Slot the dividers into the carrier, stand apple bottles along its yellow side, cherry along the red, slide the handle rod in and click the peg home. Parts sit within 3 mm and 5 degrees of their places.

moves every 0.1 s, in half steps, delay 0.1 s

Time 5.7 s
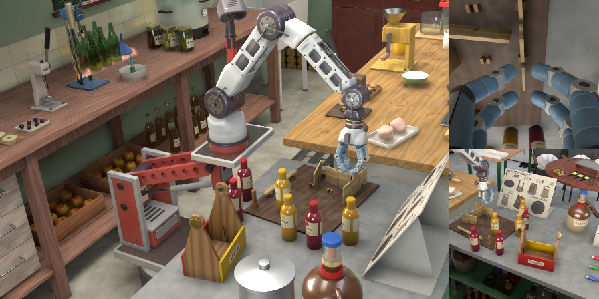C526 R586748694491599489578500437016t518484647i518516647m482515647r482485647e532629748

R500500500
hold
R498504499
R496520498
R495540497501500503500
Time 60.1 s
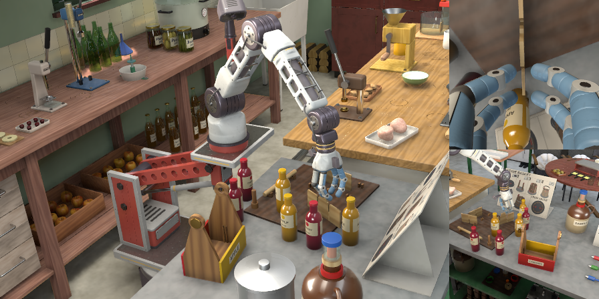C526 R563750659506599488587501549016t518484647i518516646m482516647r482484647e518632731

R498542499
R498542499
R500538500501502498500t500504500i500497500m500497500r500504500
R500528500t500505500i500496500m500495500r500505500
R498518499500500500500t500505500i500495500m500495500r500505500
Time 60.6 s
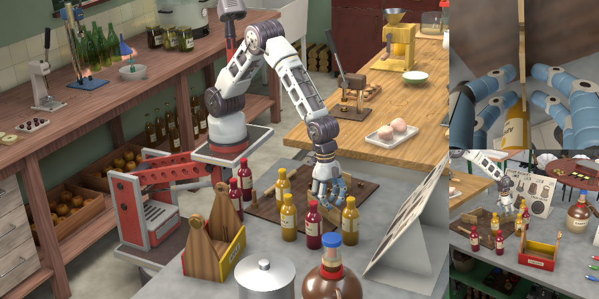C526 R562760659506599489587500549012t518486647i518515646m482515647r482486647e520636727

Rt500505500i500495500m500495500r500505500
R500502500t500505500i500495500m500495500r500505500
Rt500505500i500495500m500495500r500506500
Rt500501499i500499499m500498499r500502499
R500486500t500505497i500492496m500492496r500507496
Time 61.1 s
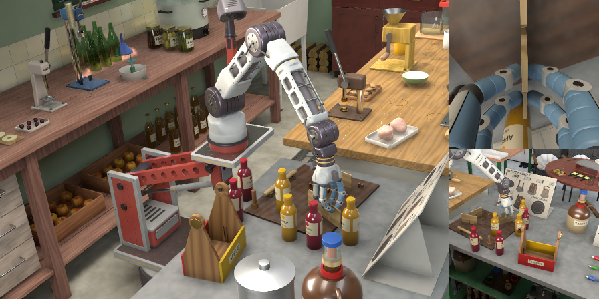C526 R562762659506599489587500549002t518492647i518510647m482510647r482492648e520636727

R500464500t500509495i500486493m500486493r500513493
R498436499t500512494i500483492m500483492r500517492
R496418495t500511495
R489404490500502500500
R481400481r500515493
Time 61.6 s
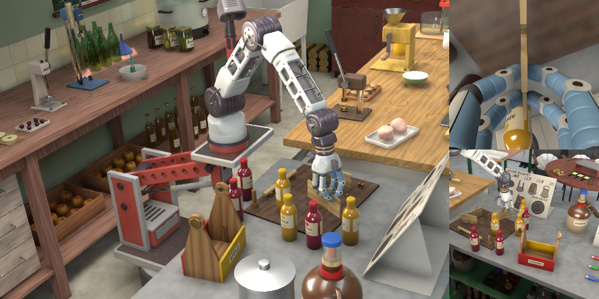C526 R562747659506599488587500549000t518493646i518508646m482508646r482493646e516629733

R470404471500504500500
R462412460500506500500
R453422448500506500500
R444432439502506501500
R439444432502506501500
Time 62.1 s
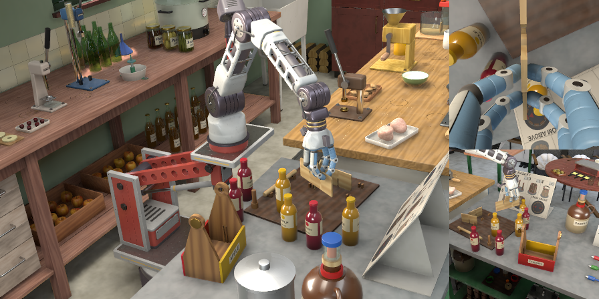C526 R552723648506599488589500545000t518493646i518508646m482508646r482493646e507626734

R438456429500506500500
R435464425500506500500
R433474422500506500500
R431480421500506500500
R429486420
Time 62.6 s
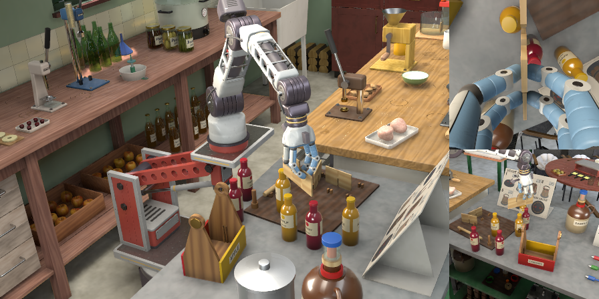C526 R534713628505599489592499540000t518493646i518508646m482508646r482493646e501633722

R426492422499504502500
R423496428497506501500
R417496434
R412498440500504500500
R406500451500506500500
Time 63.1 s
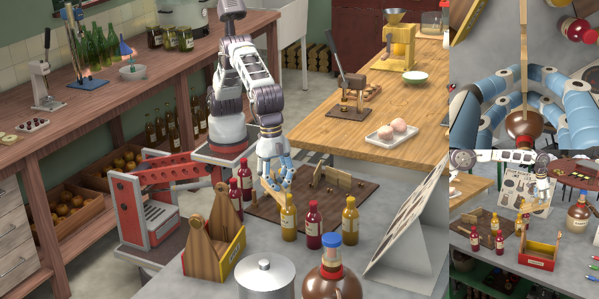C526 R513711609505599488593500536000t518493646i518508646m482508646r482493646e493645708

R401504464500506500500
R399510481500506500500
R399522499500508500500
R407534519499510502500
R417550533499512502500
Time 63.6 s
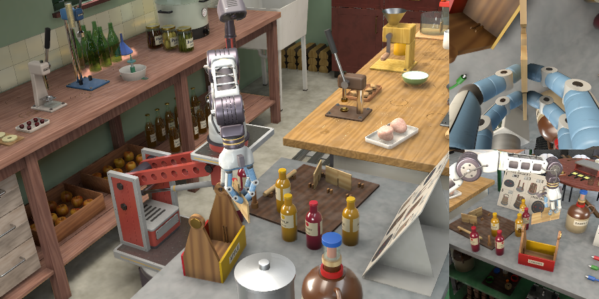C526 R489714603505599489595499531000t518493646i518508646m482508646r482493646e483648705

R432566539500514500500
R444580534500518500500
R458580523500518500500
R473566513500514500500
R486542506500508500500
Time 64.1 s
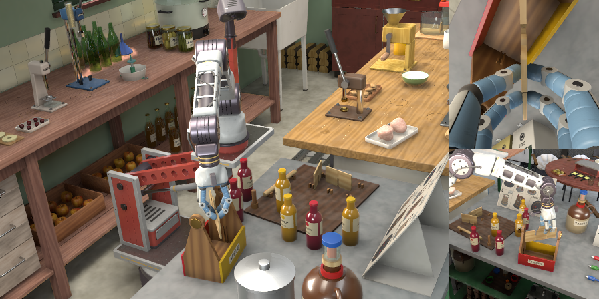C526 R470733611503599487599499516000t518493646i518508646m482508646r482493646e475643710

R496520500
R500504500
hold
hold
R496502500500512500500
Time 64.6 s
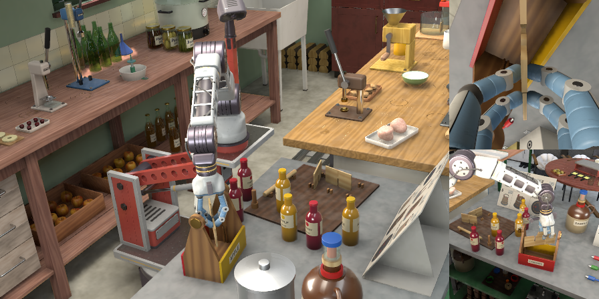C526 R469737612503599487599499514000t518493646i518508646m482508646r482493646e474643709

R491506500502522501500
R489508499502528501500
R491510500502530501500
R491508500500530500500
R491510500500528500500
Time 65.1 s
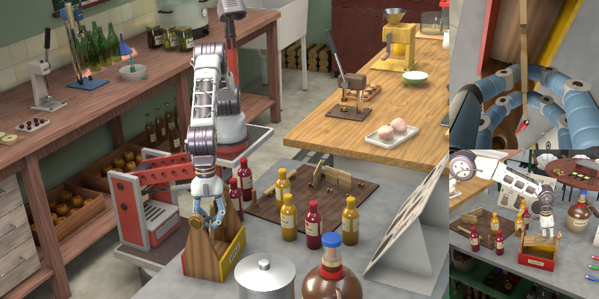C526 R467739612499599488600500492000t518493646i518508646m482508646r482493646e474644708

R492508503500528500500
R492510503500528500500
R493510501500526500500
R495516502500522500500
R497520501500514500500
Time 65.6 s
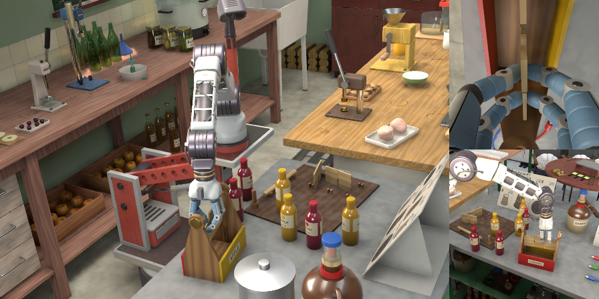C526 R465742612496599489594500467000t518493646i518508646m482508646r482493646e474645707

R500526500
R500532500
R500534500
R500540500
R500546500
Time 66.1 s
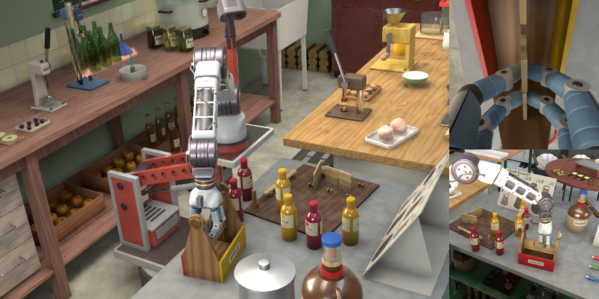C526 R465750612496599489593500463000t518493646i518508646m482508646r482493646e474648705

R500550500
R500548500
R500538500
R500526500
R500512500
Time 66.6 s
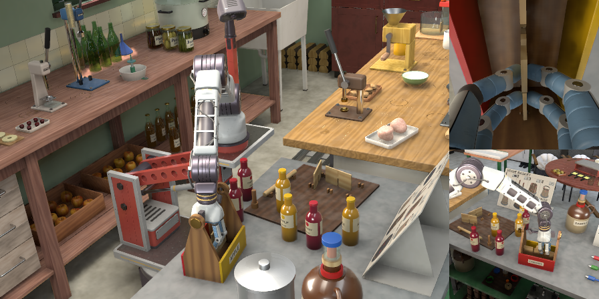C526 R465762612496599489593500463000t518493646i518508646m482508646r482493646e474653702

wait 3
Rt500506498i500492497m500492497r500508497
R500502500t500501500i500499500m500499500r500501500
Rt500499500i500501500m500501500r500499500
R500498500
R502476501t500499499i500501499m500501499r500499499
R502448501t500501499i500499499m500499499r500501499
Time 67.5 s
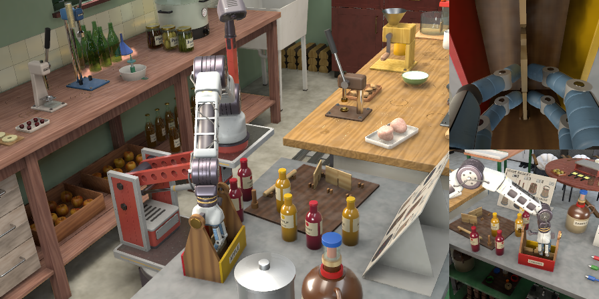C526 R465761612496599489593500463004t518491647i518510646m482510646r482490647e474652702

R510420498500506500500t500498500i500502500m500502500r500498500
R522406498501514498500t500493500i500506500m500505500r500494500
R540404501500524496500t500493499
R553414507500532496500t500496499m500504500
R563430513502536496500t500499500
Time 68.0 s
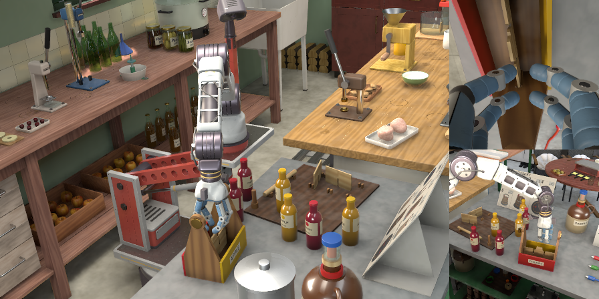C526 R473738613496599489586498448016t518483646i518516646m482515646r482485646e478643709

R567444519503538495500t500501501i500500501
R574458527501538494500
R577466538501538494500
R581476547502538496500
R584484555502536496500
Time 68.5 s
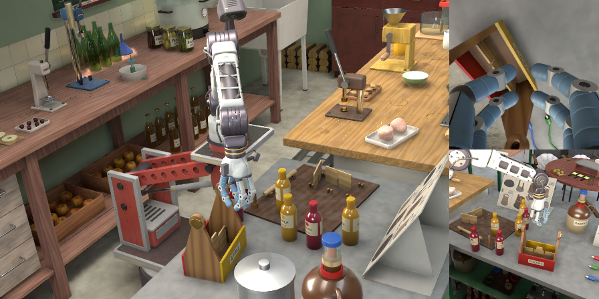C526 R492727621496600492562496422016t518484647i518516647m482516646r482484646e487635717

R585490563502536496500
R583494566503536495500
R584502569503534495500
R580506571502532496500
R579508573502532496500
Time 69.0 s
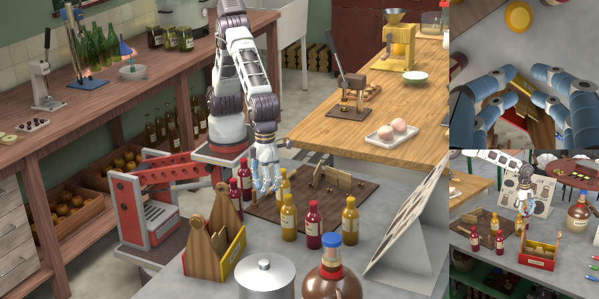C526 R515726639497600494534495406015t518484647i518516647m482516646r482484646e496627728

R578510575502532496500
R576512574502532496500
R575514576502534496500
R573518577502534496500
R572520578502534496500
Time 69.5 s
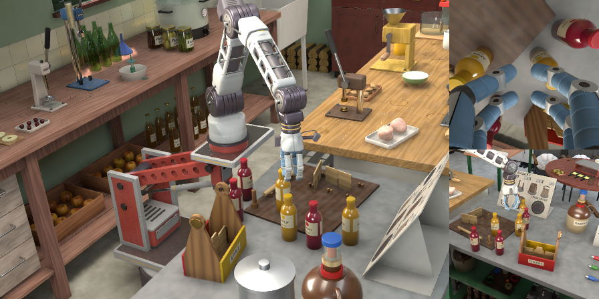C526 R536729660497600495503495400015t518484647i518516647m482516646r482484646e503621739

R569522579502534496500
R569526579502536496500
R566528580504538497500
R564530581504538497500
R561532582504536497500
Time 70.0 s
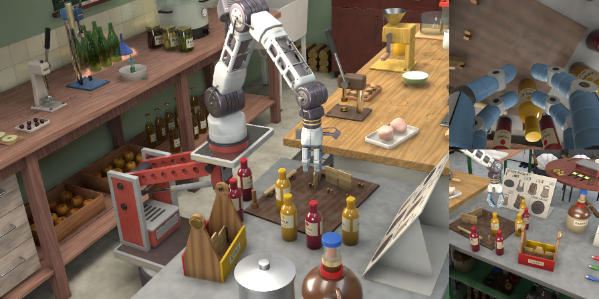C526 R554736681498600497469497405015t518484647i518516647m482516646r482484646e510619747

R561532582502536496500
R563532583501536498500
R563532583503536499500
R561534582504536497500
R558530578504534497500
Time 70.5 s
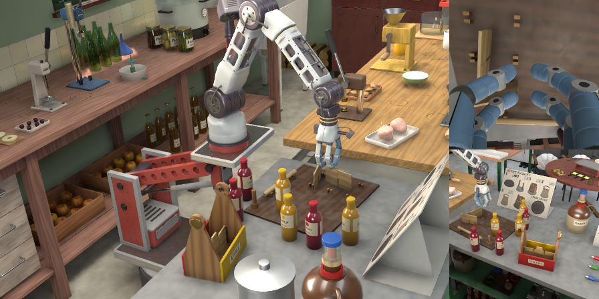C526 R571745704499600499440499420015t518484647i518516647m482516646r482484646e519620754

R549524566503528499500
R536516548501520498500
R519508524501512498500
hold
R500500500
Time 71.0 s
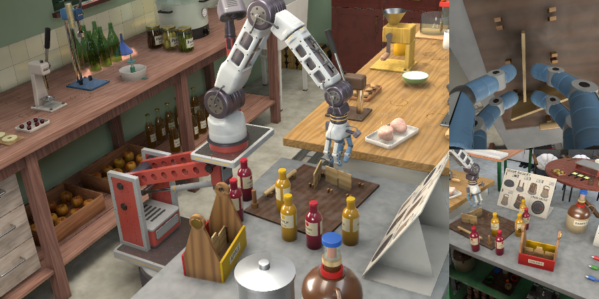C526 R579749714499600500427499431015t518484647i518516647m482516646r482484646e524621756

hold
R500504500
R500520500
R499536502
R499544502
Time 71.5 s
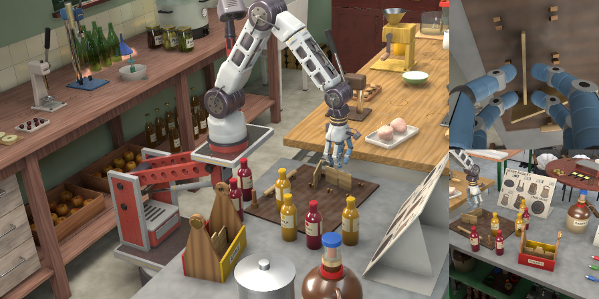C526 R579753715499600500428500431015t518484647i518516647m482516646r482484646e526623755

R500542500t500502500i500498500m500499501r500501501
R500534500t500505500i500494500m500496501r500504501
R500524500t500505500m500495500r500505500
R500512500t500505500i500494500m500494500r500506500
Rt500505500i500494500m500494500r500506500
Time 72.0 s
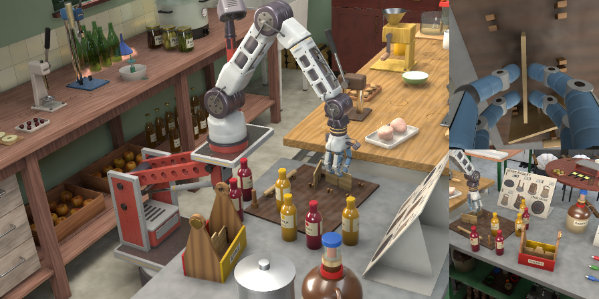C526 R579761715499600501428500431004t518490647i518510647m482511647r482489647e530626752

Rt500505500i500494500m500494500r500506500
Rt500502499i500497499m500497499r500503499
R500496500t500506497i500491495m500492496r500508496
R500478500t500510494i500484491m500486492r500514492
R499456497t500512494i500482491m500483491r500517491
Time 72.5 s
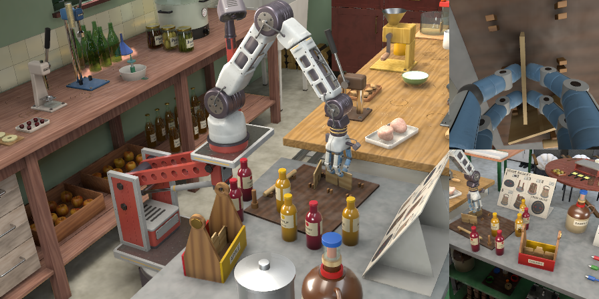C526 R579759715499600500428500431000t518492647i518508647m482508647r482492647e529625753

R492446477500498500500
R483446455500496500500
R474446434500496500500
R468444422500496500500
R464446418500494500500
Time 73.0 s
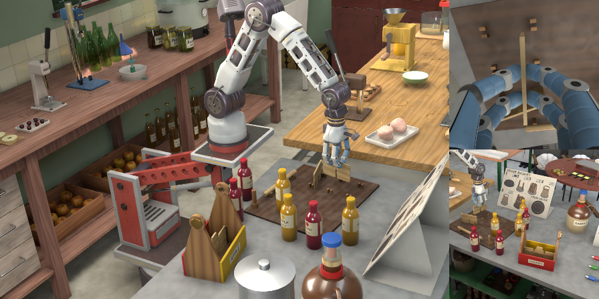C526 R574744702500600500430500429000t518492646i518508647m482508646r482492646e520621752

R461448419500494500500
R457450419499494502500
R454450419499494502500
R451452420500492500500
R447454420500492500500
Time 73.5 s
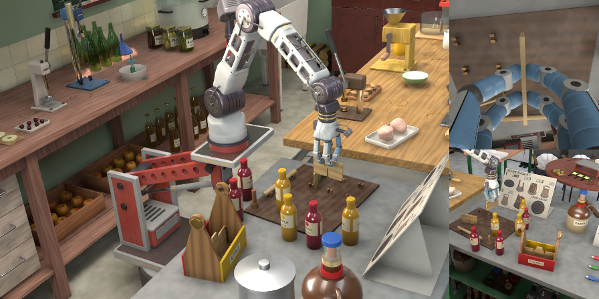C526 R562730680500600501434501425000t518492646i518508647m482508646r482492646e513621746

R443458423499492502500
R437460426499492502500
R432464431500492500500
R427468432500492500500
R423474435500490500500
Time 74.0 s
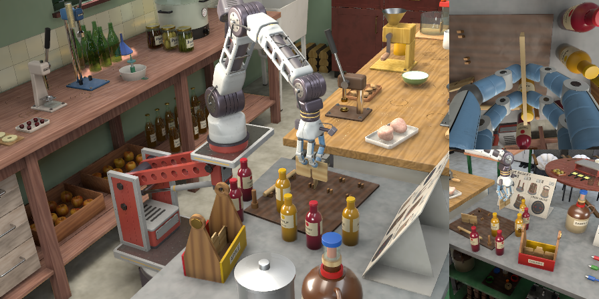C526 R544720660500600501440501420000t518492646i518508647m482508646r482492646e505622739

R421476436499490502500
R417482438497490501500
R416486440498490499500
R415492437500488500500
R418498437499488502500
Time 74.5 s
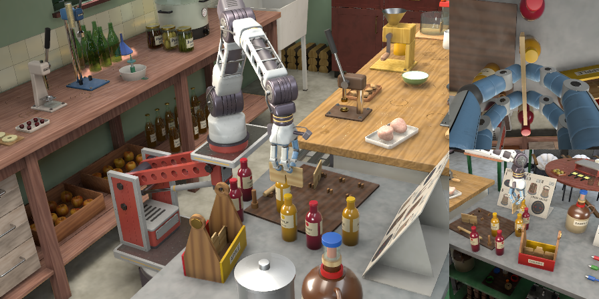C526 R522715643500600501449501414000t518492646i518508647m482508646r482492646e497626730

R419508435499488502500
R419514435500488500500
R420524438500488500500
R417530443499490502500
R417536447499492502500
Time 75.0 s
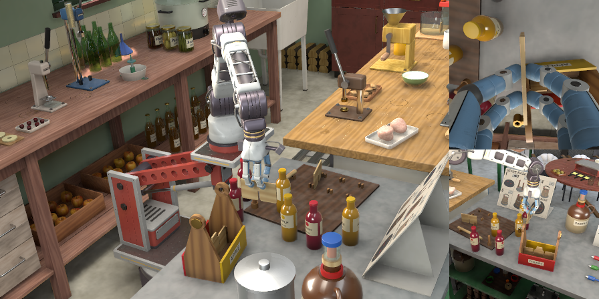C526 R500720626500600501458501409000t518492646i518508647m482508646r482492646e489635717

R414538453500494500500
R412540461498496499500
R411544467498496499500
R412548470
R416548474499498502500
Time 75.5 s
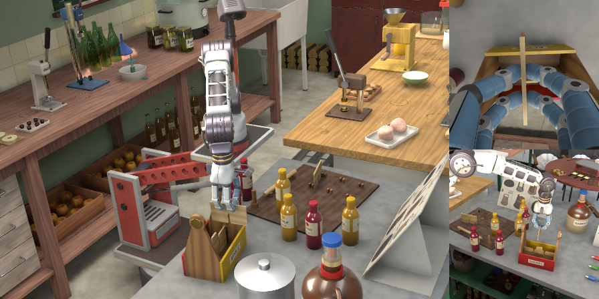C526 R476732616501600501462501407000t518492646i518508647m482508646r482492646e478645707

R432542483
R452530488
R474518493
hold
hold
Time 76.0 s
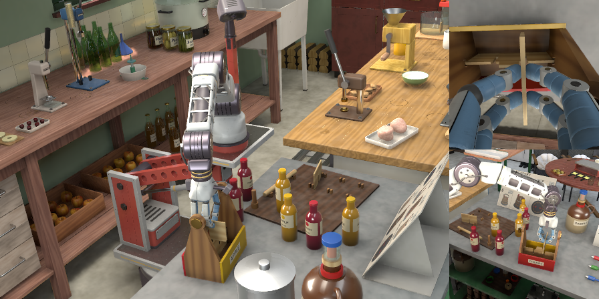C526 R465739613500600501463501407000t518492646i518508647m482508646r482492646e473650704

R503516499
R502534496
R501536498500502500500
R500528500
R502524501
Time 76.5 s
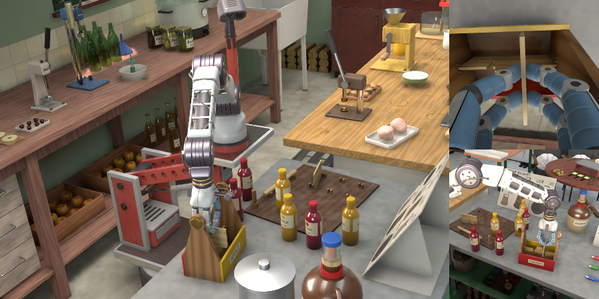C526 R465745613500600501462501408000t518492646i518508647m482508646r482492646e473652702

R502528501
R500538500
R500550500
R500552500
R500546500m500485493r500515493
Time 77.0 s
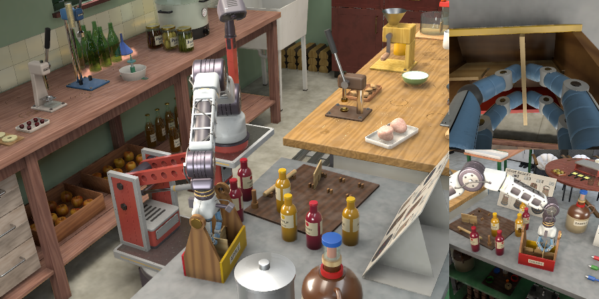C526 R465755613500600501462501408000t518492646i518508647m482508646r482492646e473655700

R500536500
R500524500
R500508500498500499500
R500502500
hold
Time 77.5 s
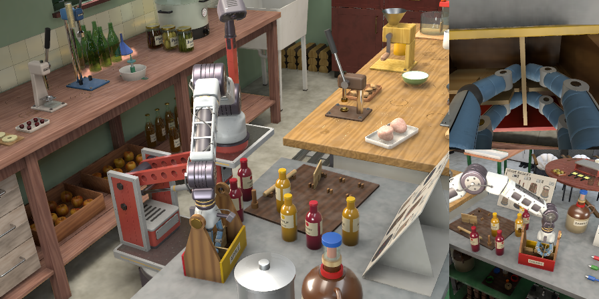C526 R465762613501600500462500408000t518492646i518508647m482508646r482492646e472658698

hold
R500502500t500506498i500491497m500492497r500508497
Rt501500500i500499500m500499500r500501500
Rt500499500i500501500m500501500r500499500
R500498500
R500476500t500499499i500501499m500501499r500499499
R503448499t500501499i500499499m500499499r500501499
R514420503500504500500t500498500i500502500m500502500r500498500
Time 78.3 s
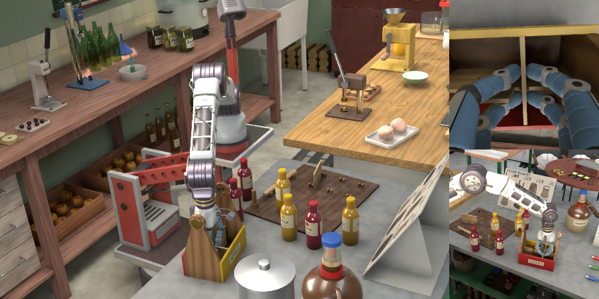C526 R465759613501600500462500408004t518490646i518510647m482510646r482490646e473656700

R529408506500510500500t500494500i500506500m500506500r500494500
R549408510500520500500t500494500i500506500m500506500r500494500
R568420517502526501500
R582436525502530501500t500499500
R588448535501534498500
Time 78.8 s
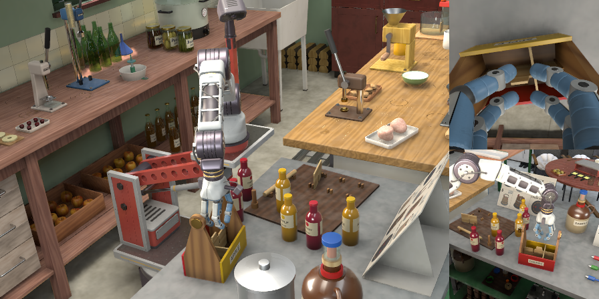C526 R478736616500600500448500415015t518484646i518515647m482516646r482485646e480645708

R589460545501536498500
R589466554500534500500
R587476562500532500500
R583482571501530498500
R577488577501528498500
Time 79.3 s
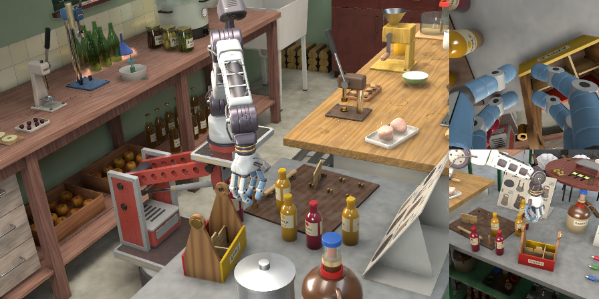C526 R499727628500600500426500433016t518484646i518516647m482516646r482484646e489634718

R574490579503528499500
R572492583502528501500
R569496584500526500500
R567496587501526498500
R564498588501526498500
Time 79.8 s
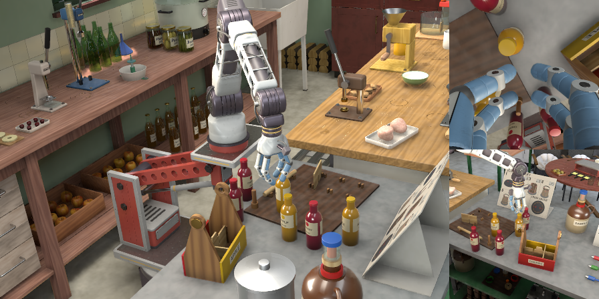C526 R521724652500600500410500457016t518484646i518516647m482516646r482484646e497622737

R564502588500528500500
R564504590502528501500
R561510591503528499500
R556516591501530498500
R552526590501530498500
